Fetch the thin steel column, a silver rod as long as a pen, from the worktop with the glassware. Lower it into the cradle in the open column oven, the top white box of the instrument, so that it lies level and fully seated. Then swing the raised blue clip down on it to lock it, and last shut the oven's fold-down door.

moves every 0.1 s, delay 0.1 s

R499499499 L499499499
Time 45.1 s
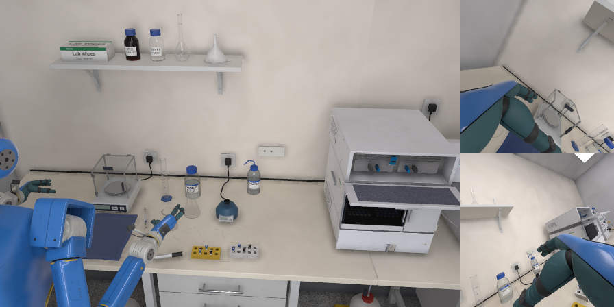C529 R436734558483529594588461528096t515488623i521606624m504606625e390752433 L302732605583527550554488417096t515512623i521394624m504394625e241770506

Rm500498500
Ri498500500m500481499
R499498499i496500500m500456485
Ri495500500m501444462
Rm502458456
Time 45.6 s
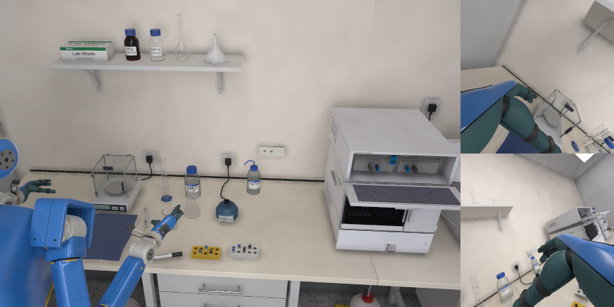C529 R436734558483529594588461528086t515488623i518605624m504573618e389752433 L302733605583527550554488417096t515512623i521394624m504394625e241770506

Ri498500500m502481468
Rm501496486
Rm501499493
Rt500501500i499499500m500500495
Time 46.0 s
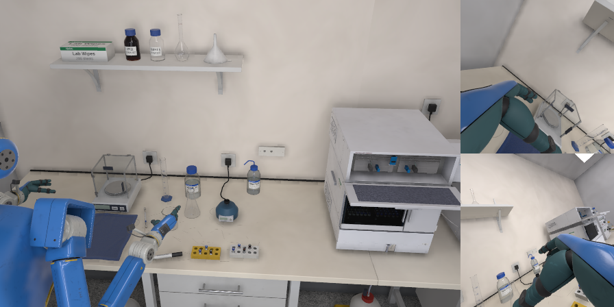C529 R436734558483529594588461528072t515488623i516605624m506544578e389752433 L302733605583527550554488417096t515512623i521394624m504394625e241770506

R499500502t500511501i499489501
R499503507499499500500t500514501
R499509518498497501500t500514499i500485496
R498516529496496501500t500511493i500487489
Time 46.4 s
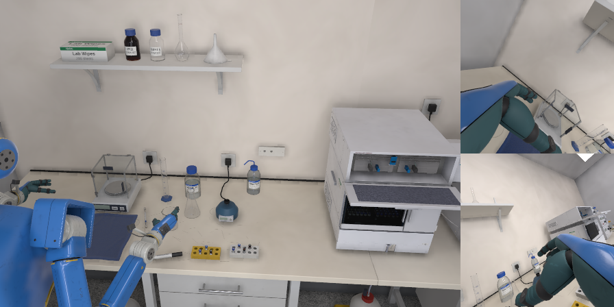C529 R436736561481530593587462530052t515501624i515592624m506544574e392754436 L302732605583527550554488417096t515512623i521394624m504394625e241770506

R496521539493496501500t500513485i501486483
R492523545490496501500t500511485i501489487
R487522548488496500500t501511489i501490493
R483521548485498499500t501512494i501490498
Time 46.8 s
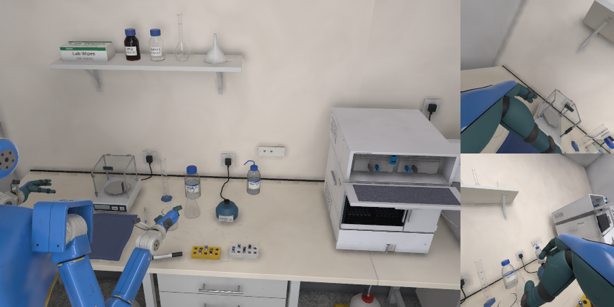C529 R433746578476541588586467539028t516516609i516575608m506544574e398762452 L302733605583527550554488417096t515512623i521394624m504394625e241770506

R478520547482500498500t502511498i501494500
R474518545480502497500t501508498i501495498m500500499e501517563
R471516545479504496500t500501500i500495500m500500501e498514566
R469515544479506495500t500502500i501496499m500499500e492511570
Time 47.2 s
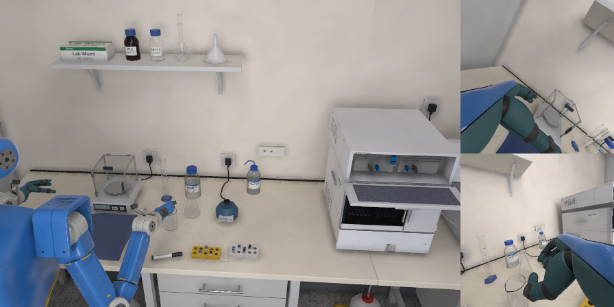C529 R424755597479564574586476545014t517527606i517567607m506544574e399769477 L302733606583527550554488417096t515512623i521394624m504394625e241770506

R466516544479509493500t500507497i502488495m500500498e484507572
R464516542480511491500t500502500i500499500m500501500
R462515541481513489500t500502499i500498500m500501500
R460515540482514487500t501509497i501493498m500500498
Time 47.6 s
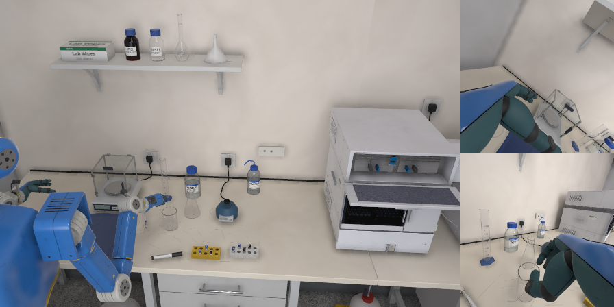C529 R413763613493582557589479540007t517530605i518561606m506544573e394771498 L302733606583527550554488417096t515512623i521394624m504394625e241770506

R459514538484515485500t500499501i499502502m500500501e480485562
R458515537486515483500i499504502e484479560
R462513532490514482500m500500502e485476554
R466511526493512484500t500498501e483476546
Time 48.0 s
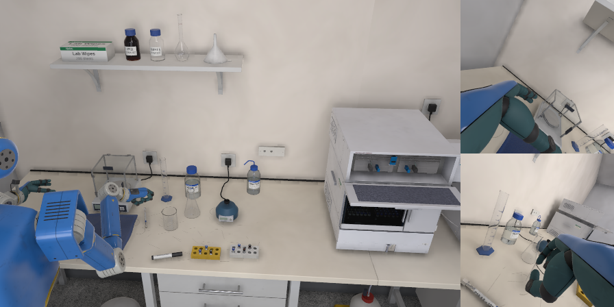C529 R395770630526590535590465526009t517530606i518563607m506544574e383763530 L302733606583527550554488417096t515512623i521394624m504394625e241770506

R475508518495509487500e484480535
R484505511497505491500
R492502505498502495500
R497500500
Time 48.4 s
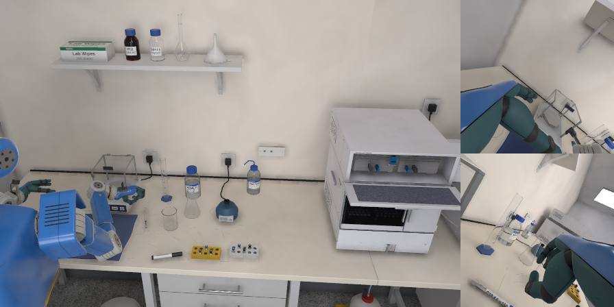C529 R389773635541587528586453520009t517530606i518564608m506544574e378758539 L302733606583527550554487417096t515512623i521394624m504394625e241770506

hold
hold
hold
hold
hold
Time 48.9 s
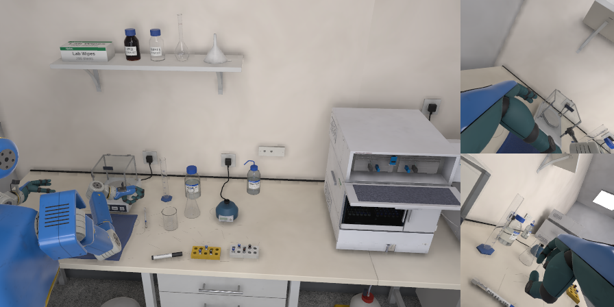C529 R388773635541587527586453520009t517530606i518564608m506544574e377758540 L302733605583527550554488417096t515512623i521394624m504394625e241770506

hold
R501497498
hold
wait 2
R501504500500500503500
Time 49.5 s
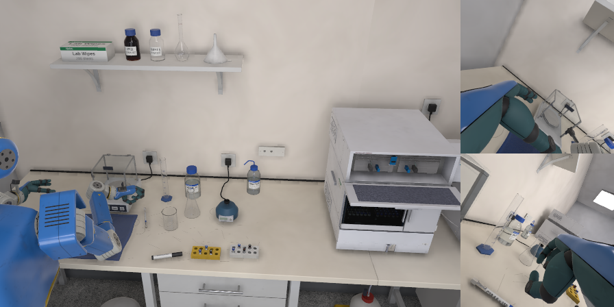C529 R388773635541587527586453520009t517530606i518564608m506544574e378758540 L302733605583527550554488417096t515512623i521394624m504394625e241770506

R502512502499500506500
R505524504497500511500
R507533507496500515500
R509541509496500518500e508495506
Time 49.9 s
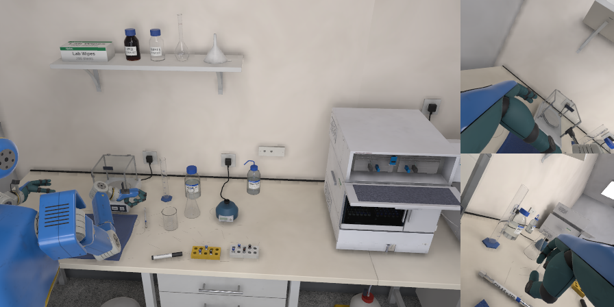C529 R390780637532592525590463521009t517530606i518564608m506544574e377758540 L302733605583527550554488417096t515512623i521394624m504394625e241770506

R510542509496500519500e510493507
R510539507496500517500e507494506
R507533506497500514500
R504525503499500508500
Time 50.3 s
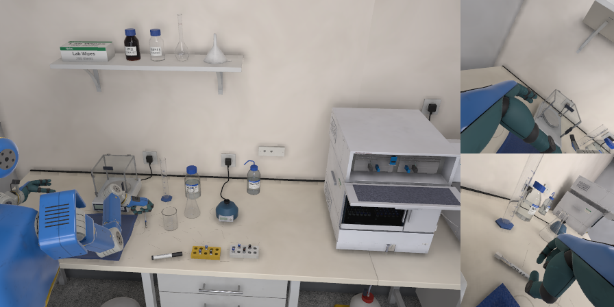C529 R392798640508598519597487522009t517530606i518564608m506544574e379756542 L302733606583527550554488417096t515512623i521394624m504394625e241770506

R501518501500500504500
R500515499
R500511499
hold
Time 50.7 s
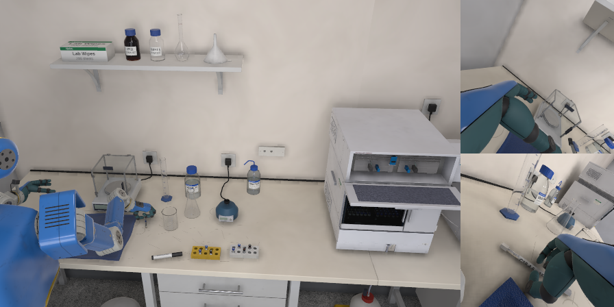C529 R393805641503598519597493522009t517530606i518564608m506544574e379755543 L302733605583527550554488417096t515512623i521394624m504394625e241770506

hold
R501503499
Rt500498501
Rt501498502
Rt501503501i501495500
hold
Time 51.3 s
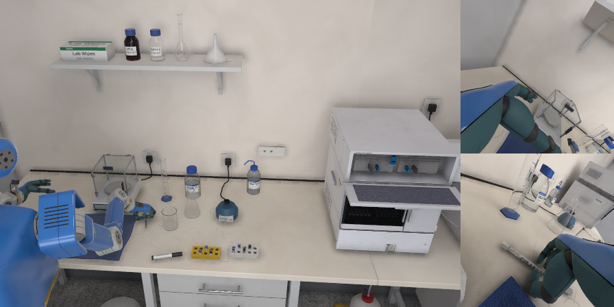C529 R393806641503598519597493522008t517530605i518564608m506544574e379755543 L302732605583527550554488417096t515512623i521394624m504394625e241770506

Rt500504501
Ri500495500
Rt500502501i500495500
Rt500498501i500495500
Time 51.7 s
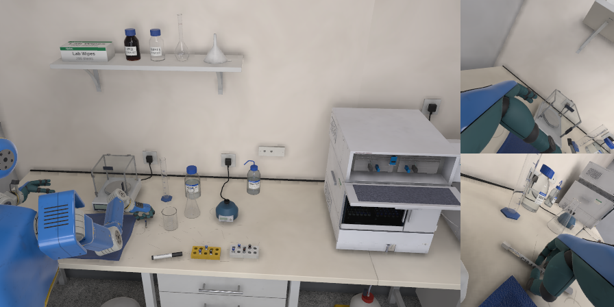C529 R392806641503598519597493522001t517534605i518558608m506544574e379755543 L302732605583527550554488417096t515512623i521394624m504394625e241770506

Rt500496501i501495500
Rt500497501i500497500
Rt500501501i500499499m500500499
Rt500503500i500499498m500500497
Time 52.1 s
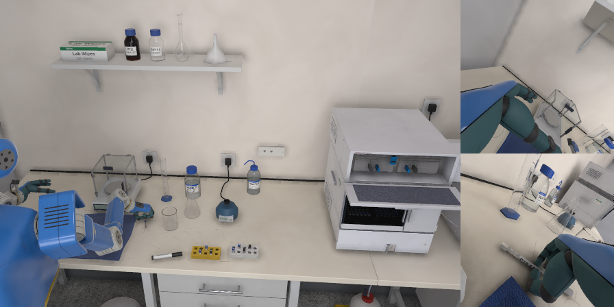C529 R393806641503598519597493522000t518533605i519553608m506544574e379755543 L302732605583527550554488417096t515512623i521394624m504394625e241770506

R501500498
R502497498i500498499m500500497
R502493499m500500497
R501488499t500501500m500500497
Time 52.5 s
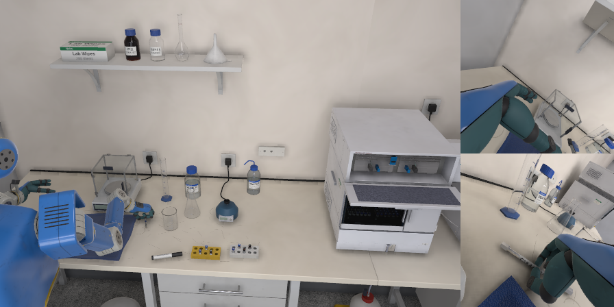C529 R393806641503598518597493522000t518535605i519554607m506544571e379755543 L302733606583527550554488417096t515512623i521394624m504394625e241770506

R499482498501498500500t500501500m500500497
R499478496501495499500i500498500
R499470495503491498500
R498459493505486497500t500502500
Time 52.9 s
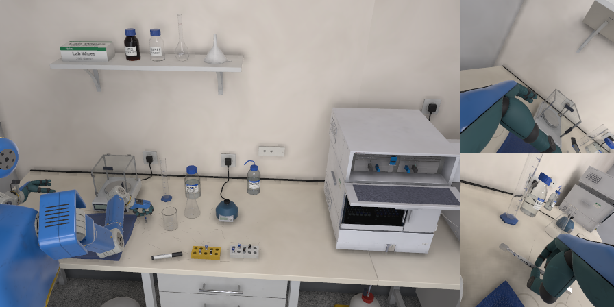C529 R393799641503598520596492526000t518535606i519553608m507544567e380756541 L302733606583527550554488417096t515512623i521394624m504394625e241770506

R498452491506483496500
R498448490506482495500e524505485
R497447490506482495500
R497446489506482496500
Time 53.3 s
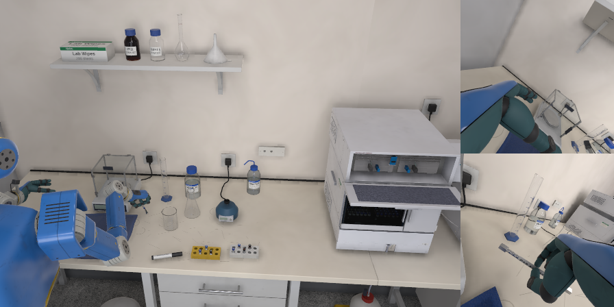C529 R392777637503596529585482549000t518535606i519553608m507544567e390760533 L302732605583527549554488417096t515512623i521394624m504394625e241770506

R497447487505482496500t500503499i500497499m500500501
R497447486505482496500t500503498
R496446484506482496500i501497498m500500499e525494494
R496445483506481496500t501504498e526491495
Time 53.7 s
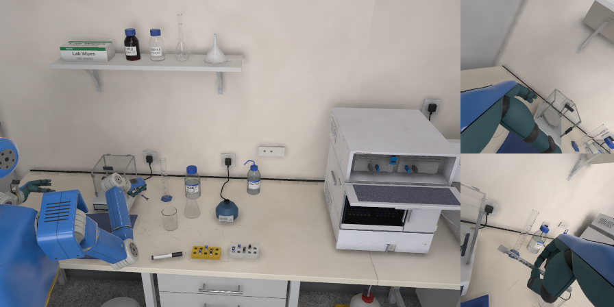C529 R390759633500593536571474566000t517536606i519553608m507544568e397760530 L302733606583527549554488417096t515512623i521394624m504394625e241770506

R495446482506481496500i501497498e524490497
R495445482506482496500e522488500
R495446482506482496500
R496445482506482496500
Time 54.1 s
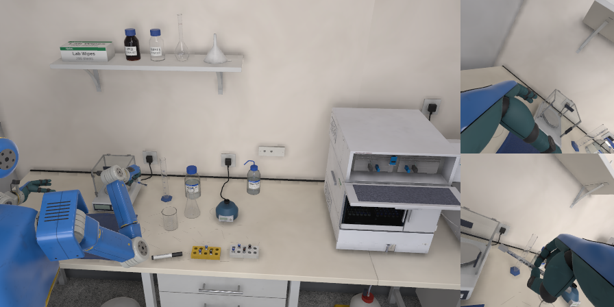C529 R388737626496590544550464579000t518536606i519553608m507544566e407756528 L302732605583527549554488417096t515512623i521394624m504394625e241770506

R496446482506482496500
R495444482506481496500
R495444482506481496500
R495445482506482495500
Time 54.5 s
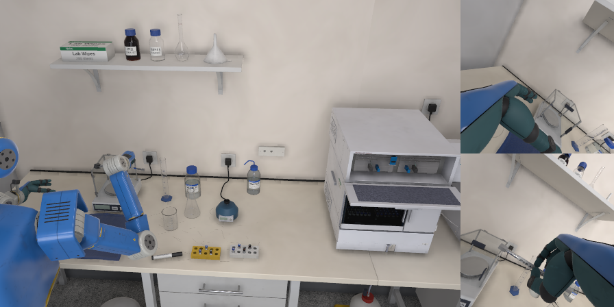C529 R386715620489587549526455586000t518536606i519553608m507544566e414749530 L302733605583527550554488417096t515512623i521394624m504394625e241770506

R495447483506482496500
R495450484505483496500
R496460486504487497500
R497471490503491498500
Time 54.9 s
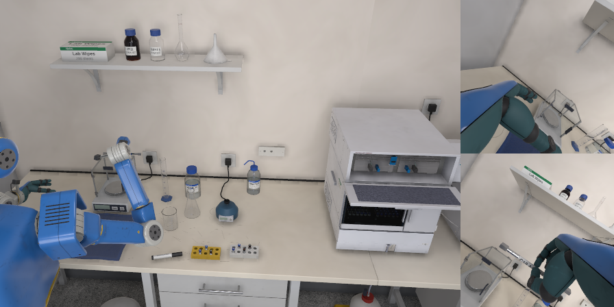C529 R385695614482584552502448585000t518536606i519553608m507544566e420740535 L302733605583527550554488417096t515512623i521394624m504394625e241770506

R498484494502495499500
R499492497
R499497498500499500500i500498499
Rt500503499m500500501
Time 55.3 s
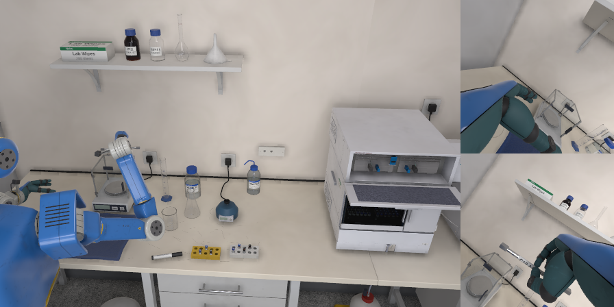C529 R384689612480583553496446584000t518536606i519553608m507544566e422735538 L302733605583527550554488417096t515512623i521394624m504394625e241770506

hold
hold
Rm500500501
R498499499
R497498499
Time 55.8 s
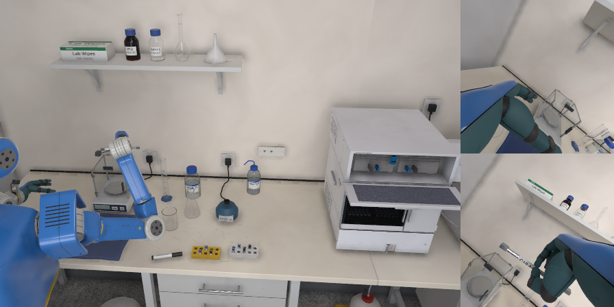C529 R384689612480583552496446584000t518536606i519553608m507544568e422735538 L302733605583527550554488417096t515512623i521394624m504394625e241770506

hold
hold
hold
B500499500
B499496500
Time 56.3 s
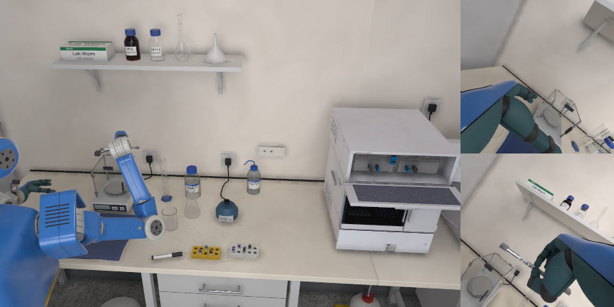C529 R384689612480583552496446584000t518536606i519553608m507544568e422735538 L302733606583527550554488417096t515512623i521394624m504394625e241770506

B498492500
R501499498 B497487500
B496482500
B494478500
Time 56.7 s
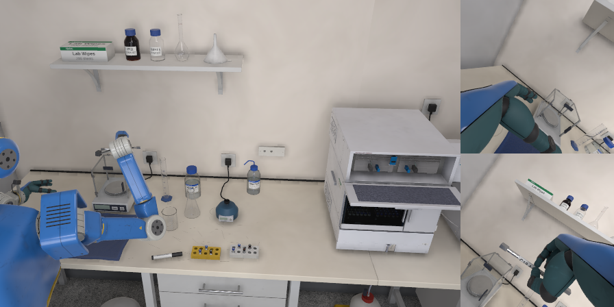C529 R386689611480583552495446584000t518536606i519553608m507544568e427735537 L305733605583527549554487417096t515512623i521394624m504394625e246770505

B493474500
B492470500
B492465500
B490461499
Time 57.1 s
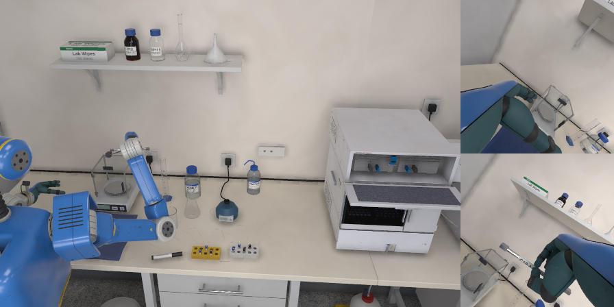C529 R396689609480583552495446584000t518536606i519553608m507544568e435735535 L315733603583527549554488417096t515512623i521394624m504394625e254770503

B489458499
B488454500
B488450500
B487446500
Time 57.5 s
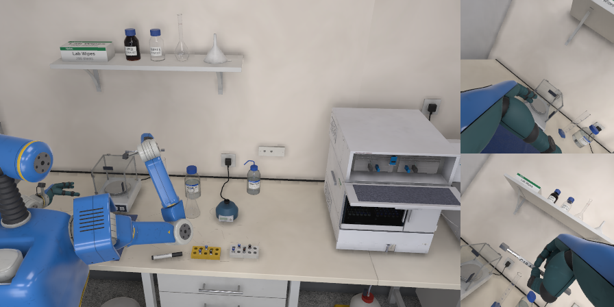C529 R416689605480583552496446584000t518536606i519553608m507544568e458735531 L335733599583527549554487417096t515512623i521394624m504394625e277770499

B486443499
B485440499
B484437500
B484435500
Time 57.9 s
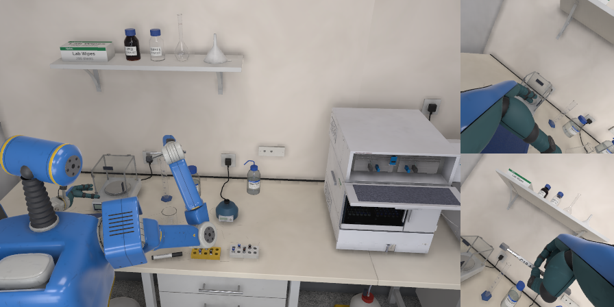C529 R437689601480583552496446584000t518536606i519553608m507544568e476735527 L356733595583527549554487417096t515512623i521394624m504394625e295770495

B483431500
B483429499
B482427499
B482427499
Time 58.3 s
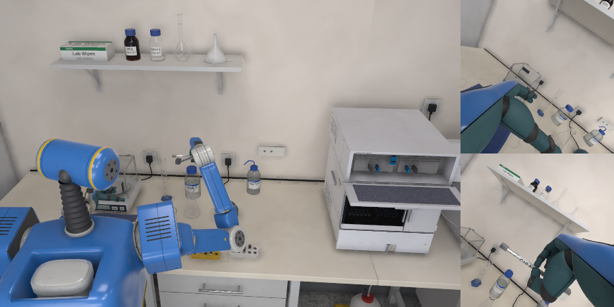C529 R465689596480583552496446584000t518536606i519553608m507544568e504735522 L384733589583527549554487417096t515512623i521394624m504394625e323770490

B481426500
B481424500
B481423500
B481422499
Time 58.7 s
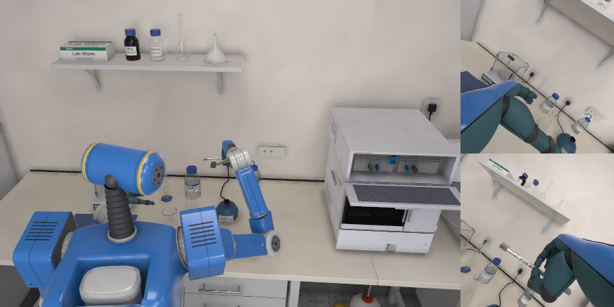C529 R497689590480583552496446584000t518536606i519553608m507544568e535735515 L415733583583527549554488416096t515512623i521394624m504394625e354770484

B480422499
B480421499
B481423500
B481423500
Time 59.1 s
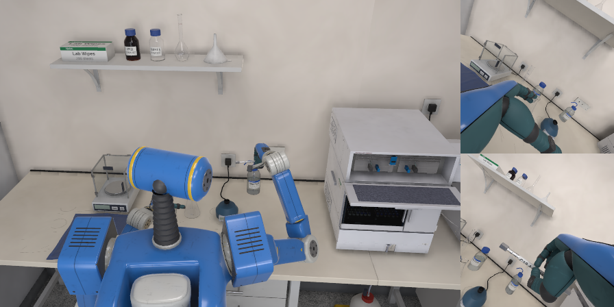C529 R530689583480583552496446584000t518536606i519553608m507544568e567735508 L448733577583527549553488416096t515512623i521394624m504394625e386770477

B481424499
B481424499
B482425500
B482426500
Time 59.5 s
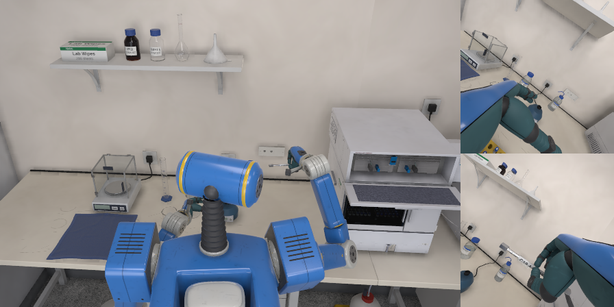C529 R562689576480583552496446584000t518536606i519553608m507544568e599735502 L480733571583527549553488416096t515512623i521394624m504394625e418770471

B482428499
B482431499
B483434499
B484435500
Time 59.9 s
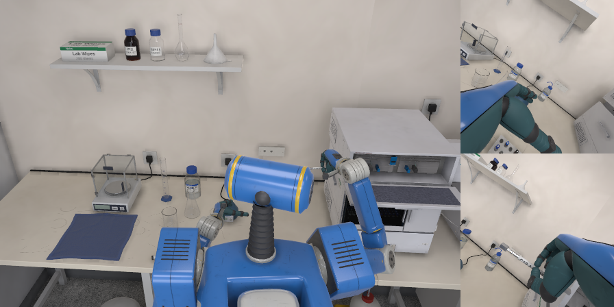C529 R592689570480583552497446584000t518536606i519553608m507544568e629735496 L511733564583527549553488416096t515512623i521394624m504394625e448770465

B485438500
B486442500
B486444499
B487447499
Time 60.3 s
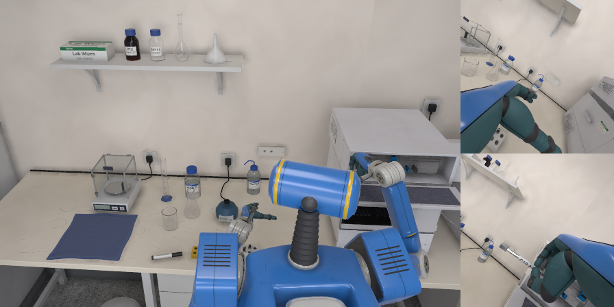C529 R621689564480583552497446584000t518536606i519553608m507544568e660735489 L539732559583527549553488416096t515512623i521394624m504394625e479770459

B487450500
B489455500
B490458500
B491462500
